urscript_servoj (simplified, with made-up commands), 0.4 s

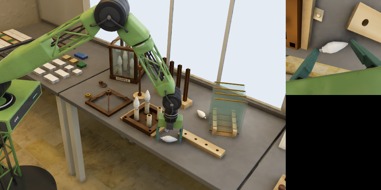R joints -3 54 98 0 28 -89, 903 38 20, 0 0 -100, 100 3 0, 99. Torso joints 678. Base. Camera 919 -1129 1029, -11 83 -54, 99 14 2
servoj([-0.0443, 0.9425, 1.7079, 0.0015, 0.4899, -1.5598])
rq_move(12)
set_torso([0.678])
set_base([0.000, 0.000, 0.0000])

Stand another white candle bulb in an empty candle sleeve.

servoj([-0.0442, 0.9241, 1.7094, 0.0016, 0.5064, -1.5557])
